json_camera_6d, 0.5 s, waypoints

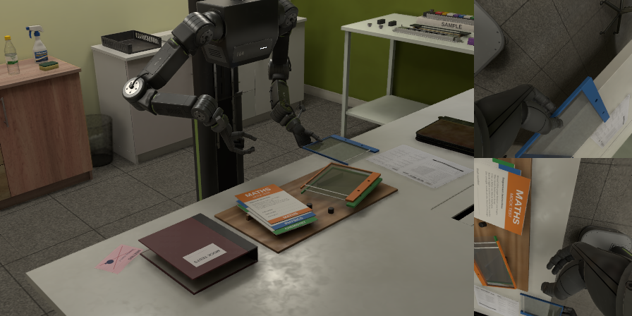R 51 -47 2022, 98 12 17, -17 91 38, 22, tips 13 22 104, 20 57 105, 5 56 106, -8 34 55, -18 33 50. L 322 -60 2358, 69 25 -68, -17 -86 -49, 2, tips 13 -31 105, 18 -47 106, 3 -45 105, -10 -43 102, -22 -41 91. Base. Camera 920, -3 -91 -41
{"right": {"position": [0.051, -0.047, 2.022], "rotation": [0.109, 0.401, -0.910, -0.174, 0.909, 0.380], "gripper": 0.022, "thumb": [0.013, 0.022, 0.104], "index": [0.020, 0.057, 0.105], "middle": [0.005, 0.056, 0.106], "ring": [-0.008, 0.034, 0.055], "little": [-0.018, 0.033, 0.050]}, "left": {"position": [0.322, -0.060, 2.358], "rotation": [0.707, -0.450, 0.545, -0.170, -0.857, -0.487], "gripper": 0.002, "thumb": [0.013, -0.031, 0.105], "index": [0.018, -0.047, 0.106], "middle": [0.003, -0.045, 0.105], "ring": [-0.010, -0.043, 0.102], "little": [-0.022, -0.041, 0.091]}, "base": [0.000, 0.000, 0.000]}

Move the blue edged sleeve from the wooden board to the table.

{"right": {"position": [0.051, -0.047, 2.022], "rotation": [0.110, 0.402, -0.909, -0.175, 0.908, 0.380], "gripper": 0.022, "thumb": [0.013, 0.022, 0.104], "index": [0.020, 0.057, 0.105], "middle": [0.005, 0.057, 0.106], "ring": [-0.008, 0.034, 0.056], "little": [-0.018, 0.033, 0.050]}, "left": {"position": [0.322, -0.060, 2.358], "rotation": [0.707, -0.450, 0.545, -0.171, -0.857, -0.486], "gripper": 0.017, "thumb": [0.013, -0.022, 0.104], "index": [0.018, -0.056, 0.105], "middle": [0.003, -0.055, 0.105], "ring": [-0.010, -0.054, 0.102], "little": [-0.023, -0.052, 0.091]}, "base": [0.000, 0.000, 0.000]}
